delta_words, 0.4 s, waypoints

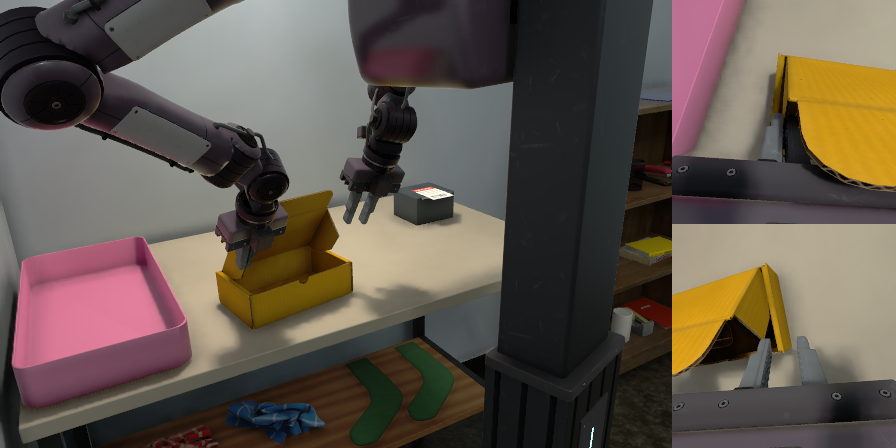R 24 346 1016, -35 91 21, 85 22 48, 26. L -183 379 894, -30 85 42, 79 -3 62, 2. Base. Camera 500, -2 33 94, 100 5 0

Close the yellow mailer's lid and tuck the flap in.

R left 11 up 20 away 8 tipnear 36 cw 9 tipleft 10 L down 3 tipaway 0 open 2 B500500500
